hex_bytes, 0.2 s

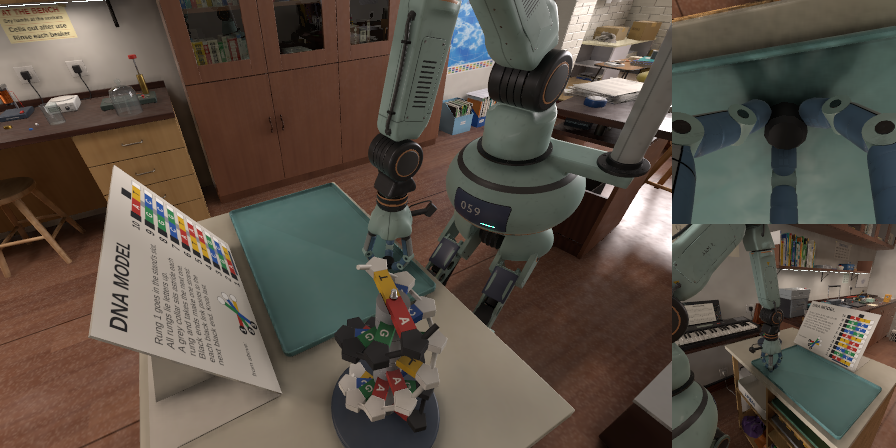R 92 501 530, 0 100 -1, -23 -1 -97, 23, tips 0 -18 146, 17 10 146, -17 10 146. Base. Camera 520, -3 60 80, 100 5 0

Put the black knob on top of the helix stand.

8008007ED800800800F2280080080081380880A7F980F80A800800800
